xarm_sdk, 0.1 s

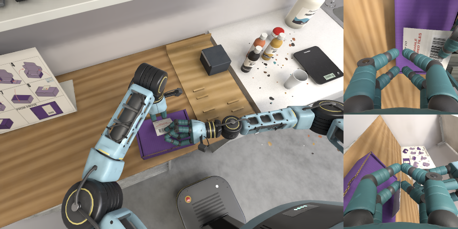R 441 153 1055, 30 94 -13, 51 -4 86, 0, tips 18 -7 130, 19 7 130, -19 6 131, -19 -7 131. L 535 162 1062, 3 0 -100, -100 8 -3, 4, tips 19 10 131, 19 -10 131, -19 -9 131, -19 10 131. Base. Camera 282 208 1638, 36 -15 -92, -37 -93 1
right.set_servo_cartesian([440.8, 153.3, 1055.3, 98.8, -29.6, 158.0])
right.set_gripper_position(0)
right.move_thumb(18.4, -6.5, 130.2)
right.move_index(18.6, 6.8, 130.0)
right.move_middle(-18.6, 6.2, 130.7)
right.move_ring(-18.6, -7.0, 130.7)
left.set_servo_cartesian([535.1, 162.3, 1062.0, -178.2, -0.1, -94.5])
left.set_gripper_position(30)
left.move_thumb(18.6, 9.8, 130.7)
left.move_index(18.6, -10.3, 130.9)
left.move_middle(-18.6, -9.4, 131.0)
left.move_ring(-18.6, 9.7, 131.0)
base.move(0.0, 0.0, 0.0)

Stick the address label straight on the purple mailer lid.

right.set_servo_cartesian([441.3, 153.1, 1053.5, 98.8, -29.6, 157.2])
right.move_thumb(18.4, -4.5, 129.7)
right.move_index(18.6, 3.5, 128.8)
right.move_middle(-18.6, 1.0, 128.4)
right.move_ring(-18.6, -3.2, 128.4)
left.set_servo_cartesian([535.1, 161.5, 1059.2, -178.2, -0.1, -95.0])
left.set_gripper_position(33)
left.move_thumb(18.6, 10.3, 130.7)
left.move_index(18.6, -9.8, 130.4)
left.move_middle(-18.6, -9.8, 131.1)
left.move_ring(-18.6, 9.7, 131.1)
base.move(-0.1, 0.1, 0.0)
